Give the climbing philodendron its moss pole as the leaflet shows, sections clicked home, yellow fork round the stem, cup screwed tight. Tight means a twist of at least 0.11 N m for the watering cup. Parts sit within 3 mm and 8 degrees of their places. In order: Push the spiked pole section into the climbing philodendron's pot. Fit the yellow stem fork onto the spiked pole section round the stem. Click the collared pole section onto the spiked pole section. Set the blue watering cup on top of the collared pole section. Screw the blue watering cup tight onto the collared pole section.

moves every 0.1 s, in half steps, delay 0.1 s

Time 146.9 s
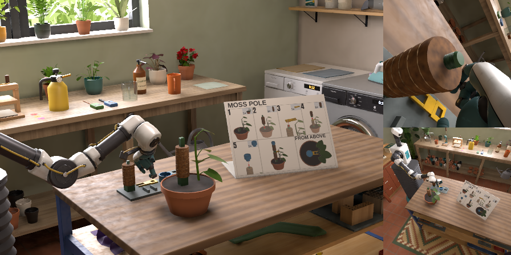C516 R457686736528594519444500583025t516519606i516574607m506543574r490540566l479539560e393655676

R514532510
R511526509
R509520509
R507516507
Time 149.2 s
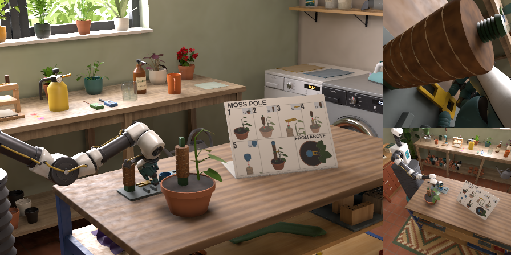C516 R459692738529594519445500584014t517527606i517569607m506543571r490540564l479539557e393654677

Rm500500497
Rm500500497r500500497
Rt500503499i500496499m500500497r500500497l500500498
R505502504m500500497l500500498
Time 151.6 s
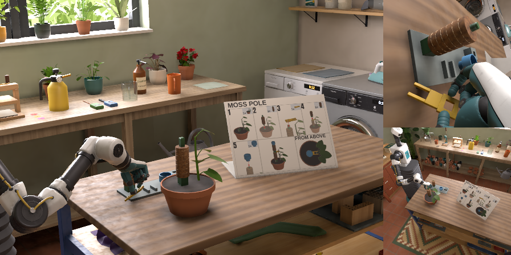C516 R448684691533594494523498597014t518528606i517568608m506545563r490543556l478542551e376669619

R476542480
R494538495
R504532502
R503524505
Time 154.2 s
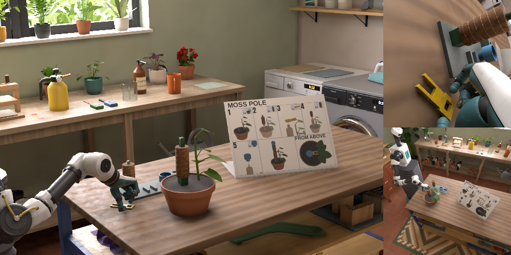C516 R442693687533594493526499597025t517519606i516575608m506543570r490540562l478540556e371671616

R493474505r500500502l500500502
R492458506498502501500r500500502
R491450509502502506500m500500501r500500502
R502456510505500518500r500500502l501500501
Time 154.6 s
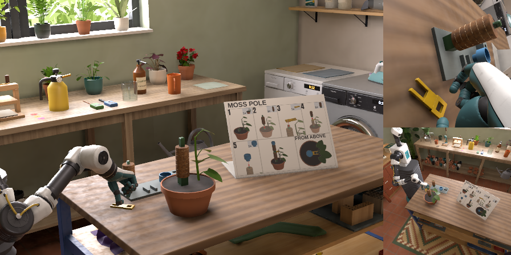C516 R440684687531595492527499596025t517519606i516575608m506543574r490540564l478540558e374668614

R520468508507500534500r500500502
R531480503510500542500
R533490499510502542500l500499501
R525502497508502533500
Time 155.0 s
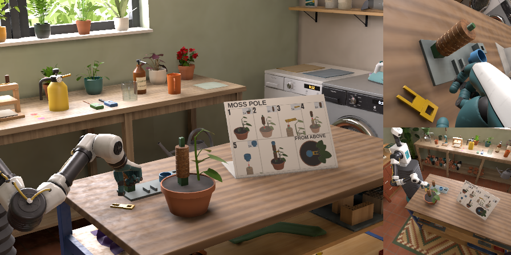C516 R443679687508600498526500597025t517519606i516575608m506543574r490540566l479540559e384659611

R516516499508500521500
R510520500505500511500
hold
hold
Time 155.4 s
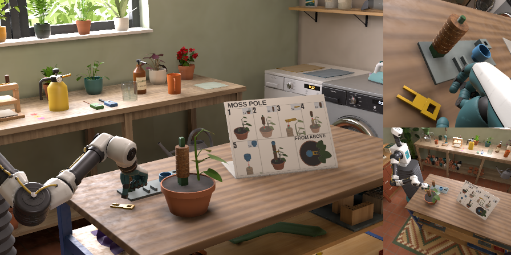C516 R444681686493600503526499596025t517519606i516575608m506543574r490540566l478539560e388654611

R506506505
R502524510
R499542513497502500500
R498548511
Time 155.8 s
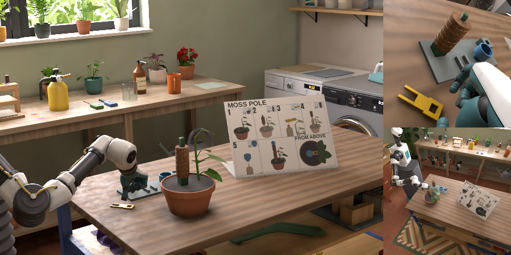C516 R443684687493600502526499596025t517519606i516575608m506543574r490540566l478539560e388656612

R500542507
R502534506
R503528505
R503522505
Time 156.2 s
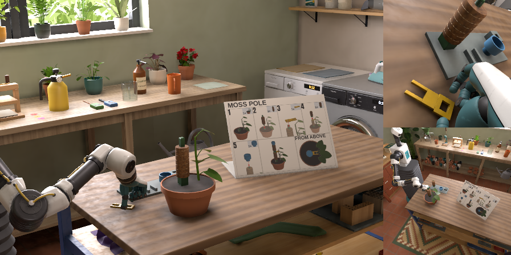C516 R443693687493600502527500596025t517519606i516575608m506543574r490540566l478539560e384662615

R503518505
hold
hold
Rt500505500i500495500
hold
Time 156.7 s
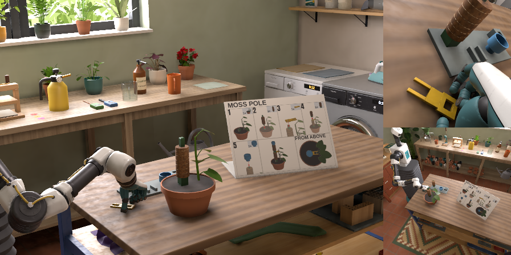C516 R443694687494600502527500596025t517519606i516574607m506543574r490540566l478539560e383662616

Rt500504500
Ri500496501
Ri500496501
Rt500502500i500496501
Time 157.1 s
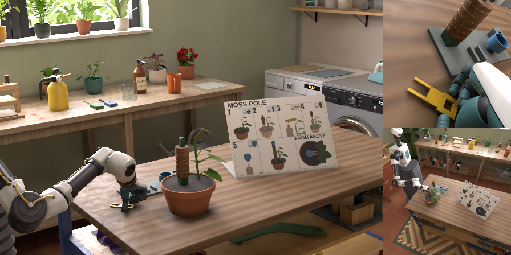C516 R443694687494600502527500596017t517524606i517569607m506543574r490540566l478539560e383663616

R504506502t501503500i501495500
Rt500502500i500499500
Rt500502499i500497499m500500499
Rt500505498i501495498m500500497r500500497l501500498
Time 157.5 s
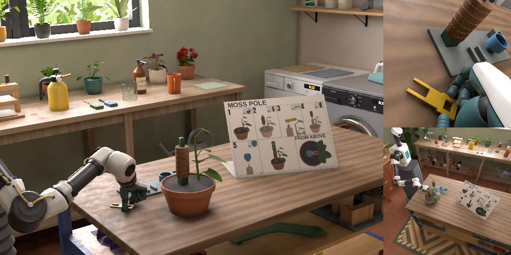C516 R443694687494600502527500596015t517525606i517566608m506543574r490540566l478539560e383662616

Rt500507498i501492497
Rm500500497r500500497l501501497
Rt500508498i501491497m500500497r500500497l501500497
Rm500500497r500500497
Rm500500497r500500497l500500498
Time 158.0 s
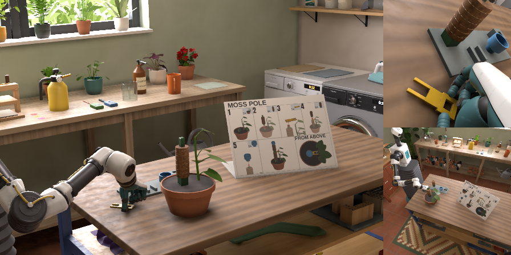C516 R443694687494600502527500596014t517526607i517566608m506543569r490540562l479539556e383662616

R503502505m500500497r500500497l500500498
R505484504
R508460504499504498500t501508497m500500497r500501497l500501498
R519438503499516496500
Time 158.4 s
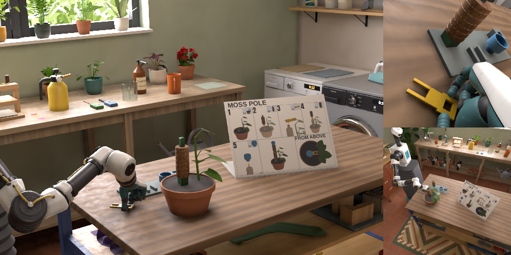C516 R443693687493600501527500596014t517526607i517566608m507543566r490540559l479539554e384662615

R532426500499530496500
R540416499499542496500m500501498r500501499l500501499
R542408497501550494500
R543406495501552494500
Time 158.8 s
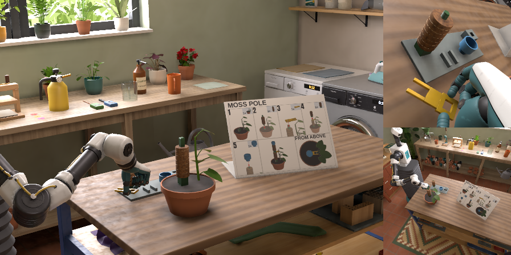C516 R448677686497600502546500589014t517526607i517566608m507543564r490541557l479540552e388655612

R541406493501554494500m500501499r499501499l500501499
R541410489501554494500
R540412484500554493500
R542416480501552492500
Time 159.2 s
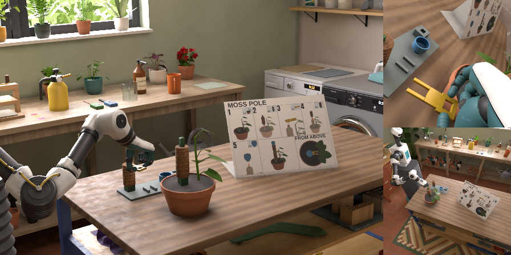C516 R456654681502600504579496561015t517526607i517566608m506545562r490542556l478542551e395650616

R541422479504552492500
R544428476504554492500
R544434476505554494500
R544442479508552494500
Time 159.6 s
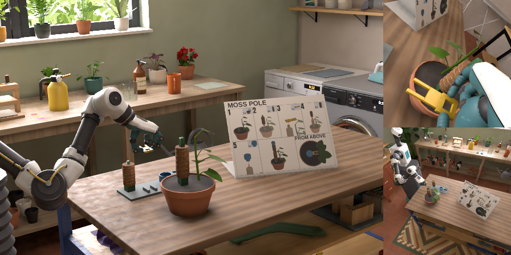C516 R464637675509599506596490526015t517526607i517566608m506545562r490542556l478542551e401649629

R545452481508552494500
R545464483508554497500
R544472489507554500500
R545480495506554501500
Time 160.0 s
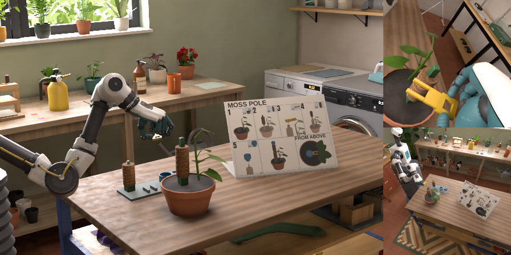C516 R473627670514599508598487487015t517526607i517566608m506545562r490542556l478542551e405647646

R544488501506552501500
R542494507505552504500
R540498511503554505500
R535502519500554507500
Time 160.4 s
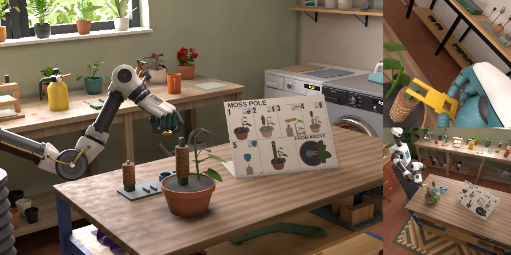C516 R481624669515599508586491450015t517526607i517566608m506545562r490542556l478542551e407640664

R532508524500552507500
R524512524501548509500
R518516522503544508500
R511520516502534506500
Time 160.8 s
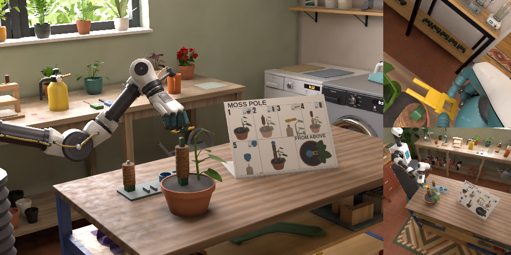C516 R487625673511599505562497422015t517526607i517566608m506545562r490542556l478542551e408629676

R507522510501524504500
R505516507
R503506505501504502500t499508496r500501500
hold
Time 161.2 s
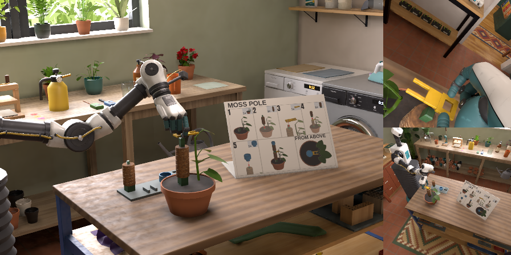C516 R487628674509599504550499413015t517526607i517566608m506545562r490542556l478542551e409626678

hold
R508504514502500499500
R510508525503500500500
R511508526503500500500
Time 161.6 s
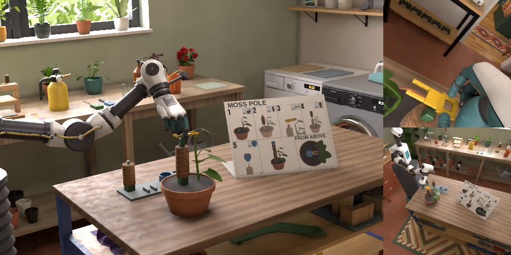C516 R488629676509599506550500413015t517526607i517566608m506545562r490543556l478542551e408625679

R510508522503500500500
R509508516503500500500
R506508513
R506510508
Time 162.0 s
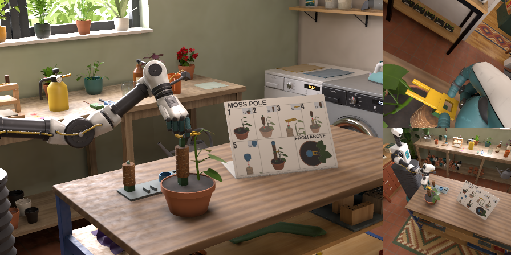C516 R489630679508599508550502413015t517526607i517566608m506545562r490543556l478542551e408624680

R503512505
R503514505
R503516505
R505520504
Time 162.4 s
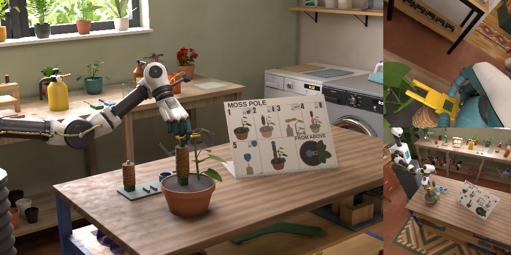C516 R489632680509599508550502413015t517526607i517566608m506545562r490543556l478542551e408625680

R505520504
R505520504
R504520502
hold
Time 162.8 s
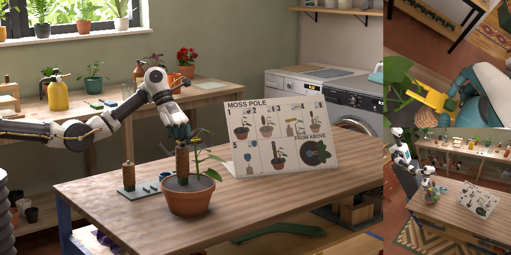C516 R489636680508599508550502413015t517526607i517566608m506545562r490543556l478542551e407627680

hold
R505502504
hold
Rt500506497i501493497
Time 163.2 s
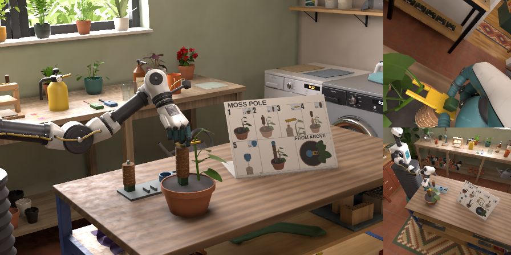C516 R489637680509599508550502413015t517526607i517566608m506545562r490543556l478542551e407628679

Rt500502499i500498499
Rt500499500i500501500
Rt500496500i500503500
Rt499494501i499505500
Rt499492500i499509499m500499505r500500503l501498502
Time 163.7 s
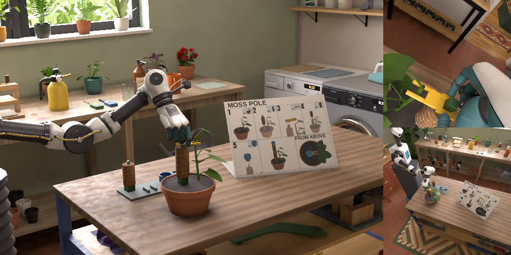C516 R489637679509599508550502413017t517525607i517568608m506545562r490543556l478542551e407628679

Rt499496499i499506499m500498507r500499504l500499503
Rt500499499m500499508r500498507l501498506
R502498506m500498505l500499503
R502480503m500499505r500500503l501498503
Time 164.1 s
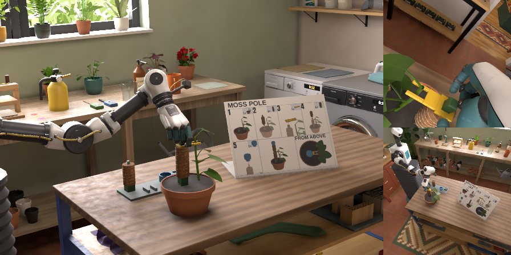C516 R489637679509599508550502413026t516518607i516575608m506543568r490542560l478540554e407628679

R501456502m500501505r500500502l501499503
R498438504503494493500m500501503r500500502
R492434510506486488500
R484442523511474480500r500500501
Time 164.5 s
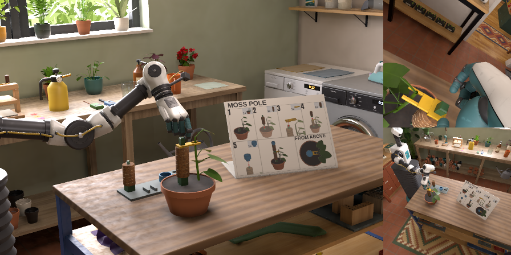C516 R488629679510599509551502414025t516519607i516575608m506543574r490541564l479539558e408625680

R474454536513464474500r500499501
R456474545515458472500l500500501
R445492551519456475500
R435514553521454481500
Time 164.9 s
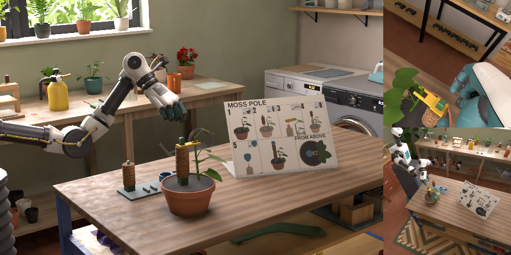C516 R483618686524595522570499429025t516519607i516575608m506543574r490540566l479539559e406634678

R431534551521454485500
R430556546519454489500
R434570539517458493500
R440580532515460497500
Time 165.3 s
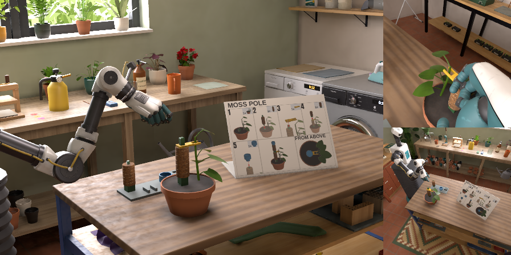C516 R466626698524586545591496459025t516519607i516575608m507543574r490540566l479539560e396657665

R443586527514462500500
R444590525513464501500
R444590522514466502500
R444586522512468504500
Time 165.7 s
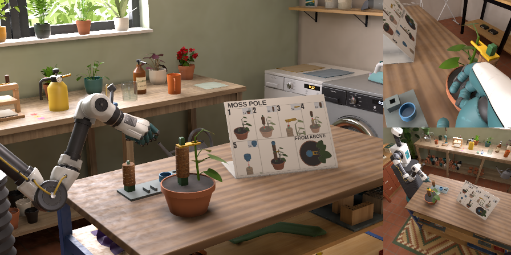C516 R453644703511581557599497485025t516519607i516575608m506543574r490540566l479539560e385669642

R447580522511470505500
R462566522508478504500
R478550520505486504500
R490530517
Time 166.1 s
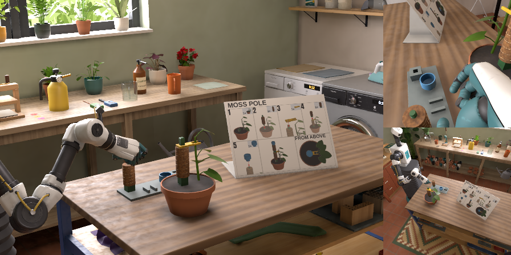C516 R443657706498578563600500503025t516519607i516575608m507543574r490540566l479539560e378672630

hold
hold
hold
Rt501500501i500501502m500500501
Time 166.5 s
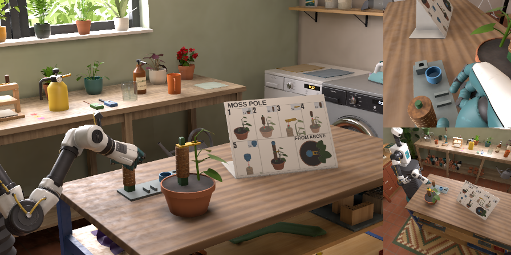C516 R441661707496577564600500506025t516519607i516575608m506543574r490540566l479539560e375673630

Rt501495508i500507510m499501511
Rt503485516i501519517m498515535
Rt499475516i505526514m499537547
Rt499475509i506519507m501558538
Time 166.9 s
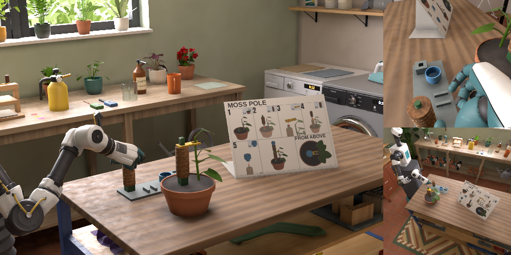C516 R441661707496577564600501506036t517514615i516584619m506544588r490540566l479539560e375673630

Ri506508501m502543518
Rt499493498i504504499m501528502
Rt499497499m500512499
hold
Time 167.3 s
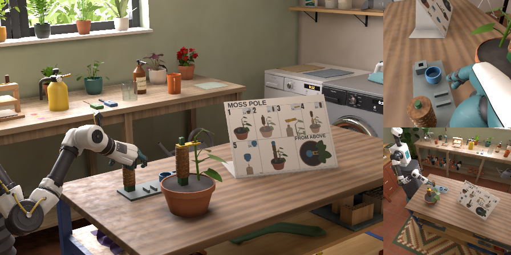C516 R441661707496577564600501506096t516489623i523604625m506601626r490540566l479539560e376673630

Ri500501500
hold
R501512512t500512501i500488501m500488499
R499526523500500497500i500485501
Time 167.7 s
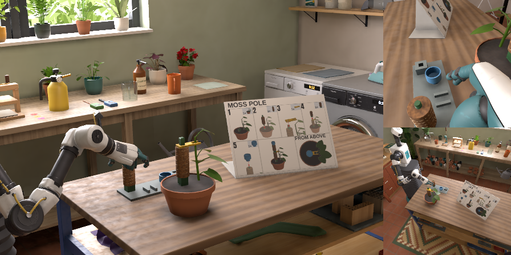C516 R441661707496577564600500506096t515488623i524605624m506606626r490540566l479539560e376673630

R499538533t500514501i500486501m500489500
R498542538t500509500i500494500m500493500
R499542537t500508500m500495500r500500499l500501499
R499538533t500505500i500497500m500496500r500501500l500501500
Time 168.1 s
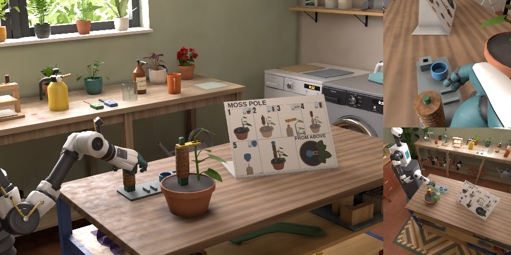C516 R441669715496577564600499506070t515505624i524589626m506591625r490540566l479539560e367680643

R498530526t500505500i500496500m500495500r500500501
R499524520t500505500i500496500m500495500r500500501
R501518516i500496500m500495500
Rt500503500i500496500m500495500
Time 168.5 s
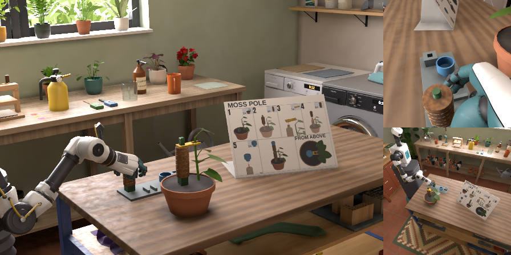C516 R440674718497577564600499506061t515510624i524585626m506586625r490540566l479539560e364681648

Ri500499500m500499500
Rt500510500i500496500m500496500r500500498l500500499
Rt500504500i500495500m500495500r500500499l500499500
Rt500504500
